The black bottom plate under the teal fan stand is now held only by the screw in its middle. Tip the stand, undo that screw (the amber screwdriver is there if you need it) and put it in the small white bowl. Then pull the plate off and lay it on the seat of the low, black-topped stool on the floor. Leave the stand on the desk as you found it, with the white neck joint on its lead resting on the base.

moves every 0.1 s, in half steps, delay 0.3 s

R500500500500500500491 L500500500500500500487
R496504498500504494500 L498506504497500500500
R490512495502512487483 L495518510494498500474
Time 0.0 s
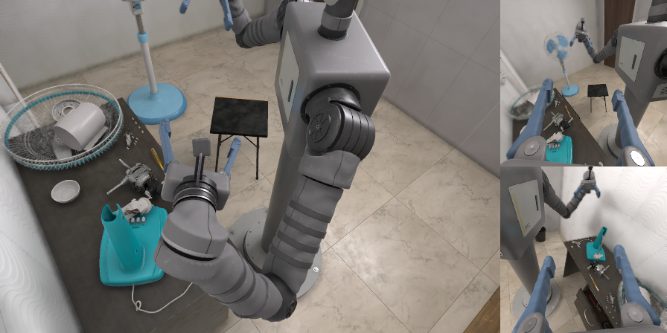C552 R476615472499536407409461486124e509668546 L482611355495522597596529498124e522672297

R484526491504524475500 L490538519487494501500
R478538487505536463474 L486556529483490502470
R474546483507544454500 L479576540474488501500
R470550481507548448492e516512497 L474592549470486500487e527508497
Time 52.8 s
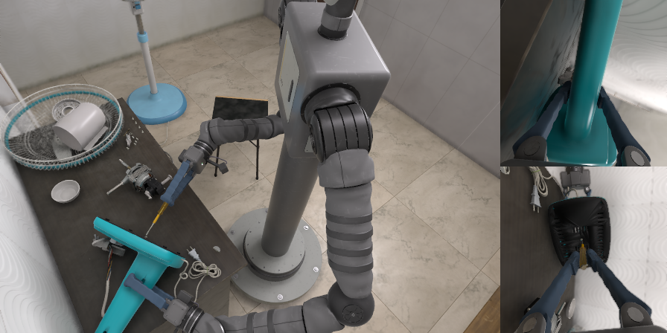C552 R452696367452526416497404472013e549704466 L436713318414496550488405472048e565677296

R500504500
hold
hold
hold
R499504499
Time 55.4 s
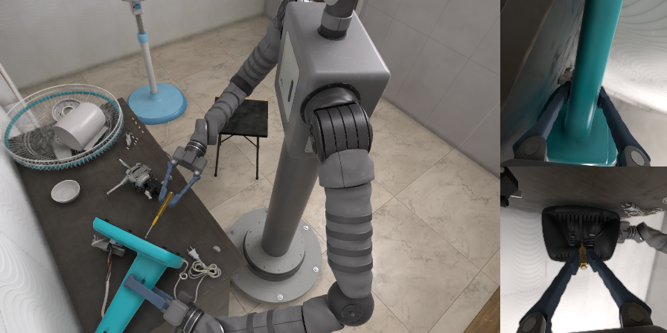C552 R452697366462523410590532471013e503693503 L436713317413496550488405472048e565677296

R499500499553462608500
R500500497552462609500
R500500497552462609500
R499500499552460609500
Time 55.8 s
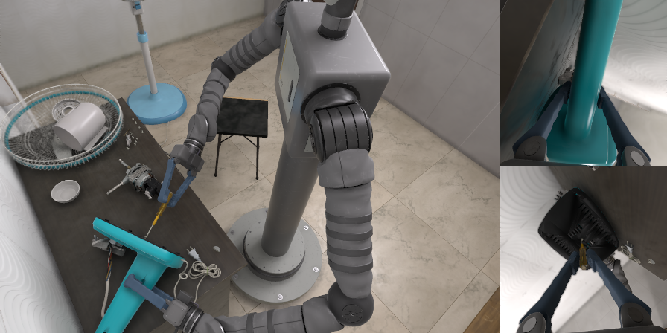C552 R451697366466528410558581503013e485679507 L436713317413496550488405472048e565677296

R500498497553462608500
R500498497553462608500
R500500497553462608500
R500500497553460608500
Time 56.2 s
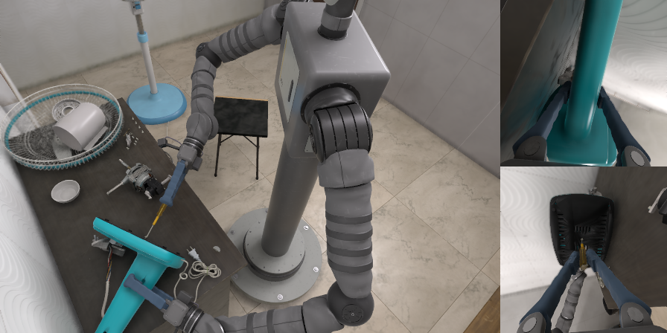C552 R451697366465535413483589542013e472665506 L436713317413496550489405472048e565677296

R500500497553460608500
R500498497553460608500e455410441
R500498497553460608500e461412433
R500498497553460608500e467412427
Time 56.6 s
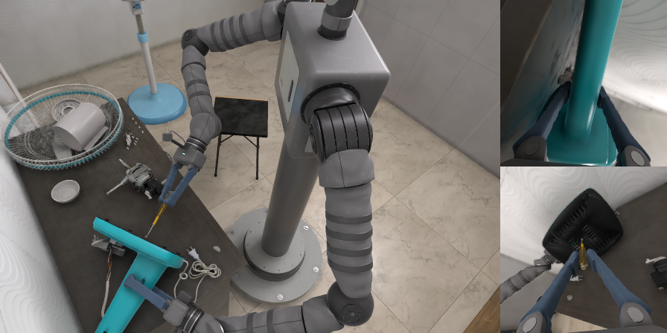C552 R451697366460538416426540554013e462651500 L436713318413496550489405472048e565677296

R500500497553462608500e475418423
R502500496553462608500e483428424
R500500494553462608500e492462449
R499498496553462608500e499492477
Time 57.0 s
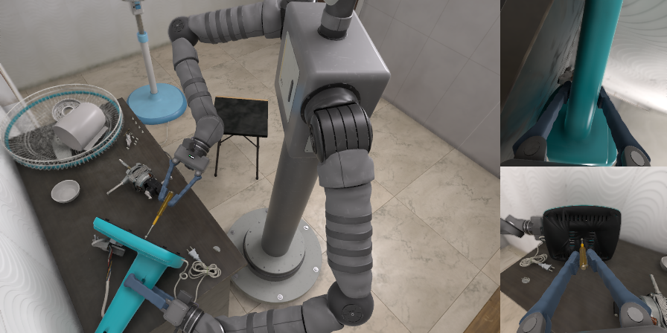C552 R451697367455536418412468535013e455636489 L436713318414496550489405472048e565677296

R499500496553462608500e502512496
R502500496554462609500e502506493
R502500496554462609500e498478467
R502500496554462609500
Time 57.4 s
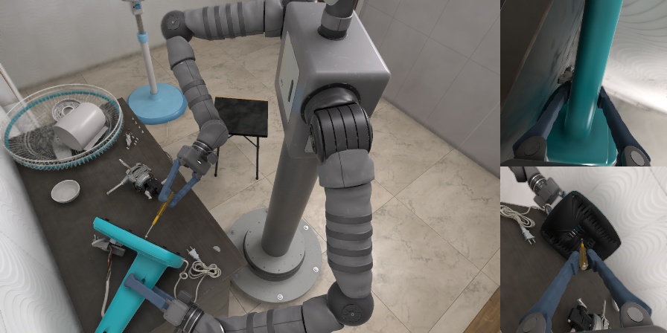C552 R451697367451530418450413498013e453628480 L436713318414496550488405472048e565677296

R502500496551466602500
R502500496536476570500
R500500494518488535500
R500500494506496510500
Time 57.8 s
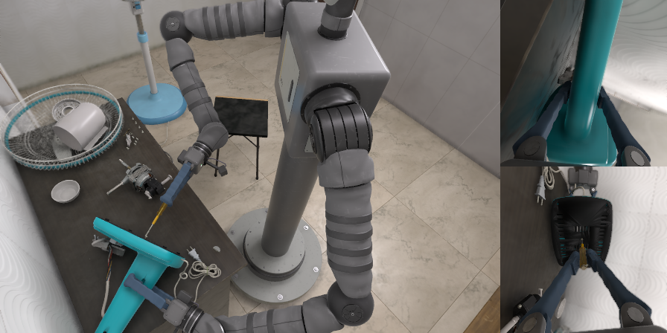C552 R451697367452524415519409464013e452625476 L436713318414496550489405472048e565677296

hold
R502500496
hold
R502500496501500501500
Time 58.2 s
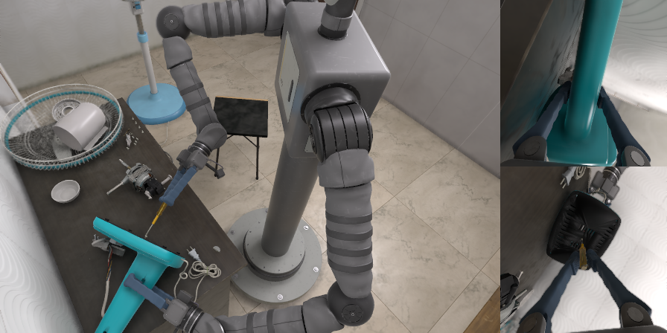C552 R451697367454522414550426454013e452619470 L436713318413496550488405472048e565677296

R502500496510492520500
R502500496518488538500
R501500499510492523500
R503498503499502496500
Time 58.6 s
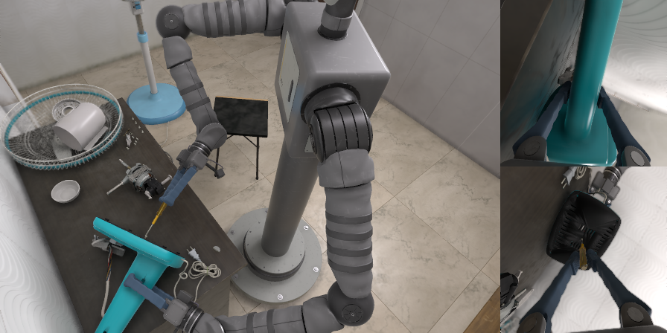C552 R451696367454523414550427454013e452619470 L436713318413496550488405472048e565677296

R505496509490508480500
R509494513487508477500
R508496512482512465500
R505498506475516448500
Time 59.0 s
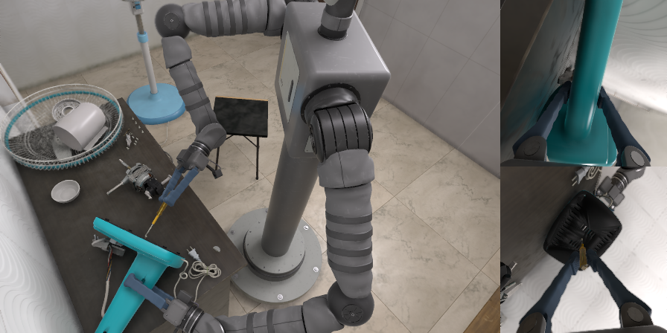C552 R451697367455522413562438452013e453616467 L436713318413496550488405472048e565677296

R501500501463526426500
R501500501456532408500
R501500501449536398500e511568570
R501500501447536395500
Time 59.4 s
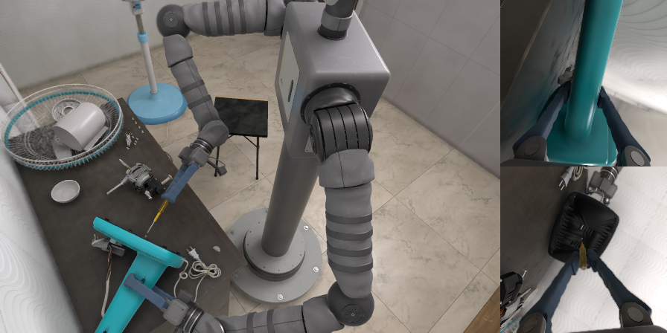C552 R452696369454523415542421456013e452620473 L436713318413496550488405472048e565677296

R500500500447536395500
R499500501447536395500
R500500500448536394500
R501500501448536394500
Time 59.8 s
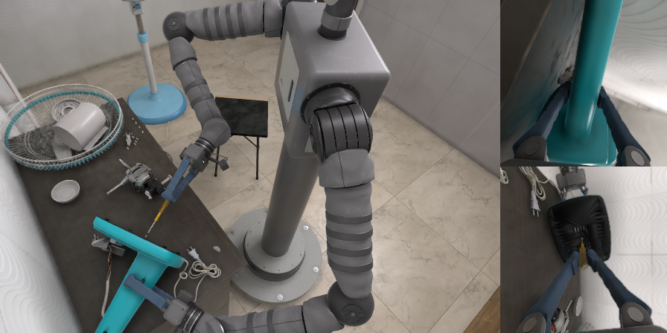C552 R453696369451528417479404480013e454632485 L436713318413496550488405472048e565677296

R501500501448536394500
R501500501447536395500
R500500500447538395500
R500500500448538394500
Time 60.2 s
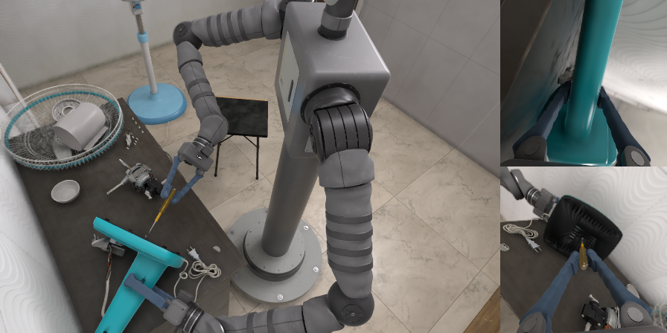C552 R453696369453534419424438518013e459645496 L436713318413496550488405472048e565677296

R501500501448536394500
R500500503448536394500
R501500501447538395500
R500500500448538394500
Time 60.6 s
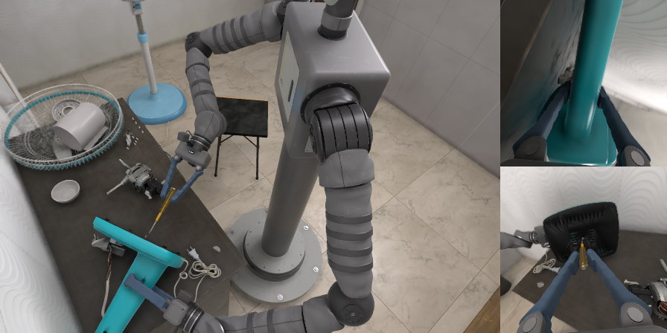C552 R453696369458538417412507548013e466658504 L436713318413496550488405472048e565677296

R500500500448538394500
R500498500450536395500
R501498501448536396500
R501498501448538394500
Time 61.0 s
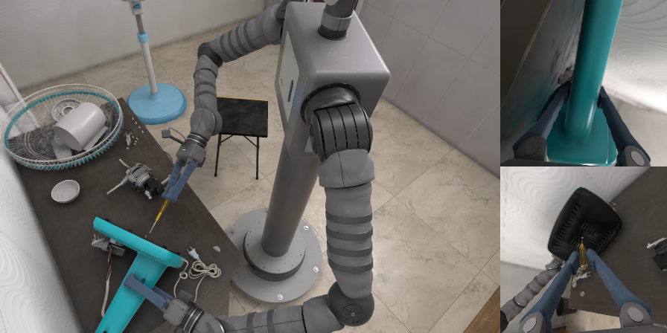C552 R453696369464537414452571551013e476669508 L436713318413496550488405472048e565677296

R500500500448538394500
R500500500448538394500
R500500500448538394500
R500500500448538394500
